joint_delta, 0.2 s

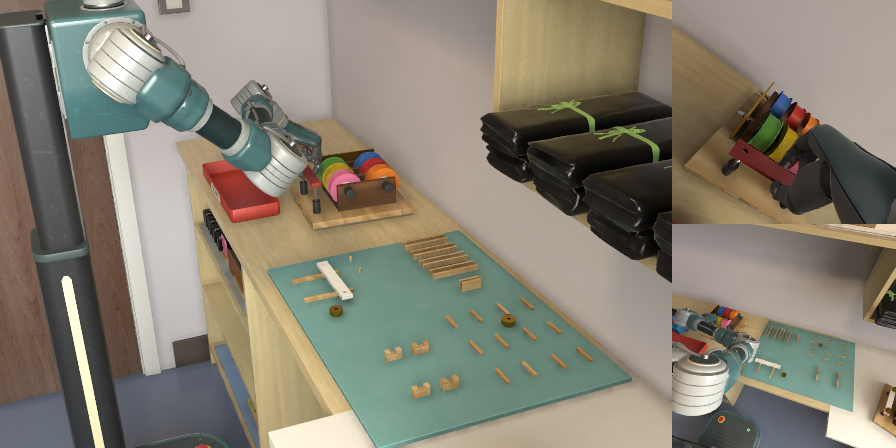R joints 46 -6 -81 86 4 -96 85, 467 209 101, 7 -1 -100, 99 -8 7, 7, tips 15 32 124, 16 64 125, 6 45 63, -10 42 56, -22 42 51. Torso joints 769. Base. Camera -56 -1569 833, 28 86 -43, 94 -33 -4

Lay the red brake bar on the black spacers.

R514503481496520504517493t501512496i502488496m500500500r500499501l500500500 B500500500
